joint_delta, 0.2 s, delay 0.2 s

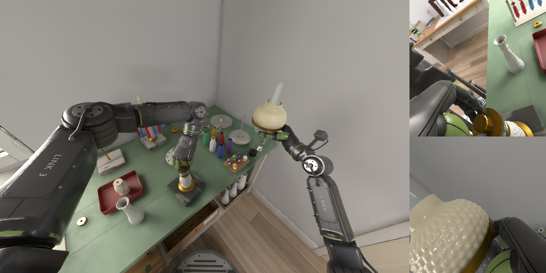R joints 8 27 7 111 -126 37 -115, 562 -253 291, 56 82 -11, 83 -56 0, 72, tips 15 5 124, 24 91 126, 6 93 125, -10 43 56, -22 41 51. L joints 94 12 -106 71 119 -108 -147, 437 91 202, -1 -1 -100, 91 -42 0, 19, tips 10 -31 124, 24 -65 126, 6 -63 125, -10 -43 56, -22 -42 51. Torso joints 450. Base. Head 1 43. Camera 107 -2 664, 73 1 -68, 1 -100 0

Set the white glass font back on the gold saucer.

R501501500502499501502485t507555483i497469497m501469493r499499500l500500500 L499499499496502498508499t500501500i500499500m500499500r500500500l501501500 B500500500 E500500
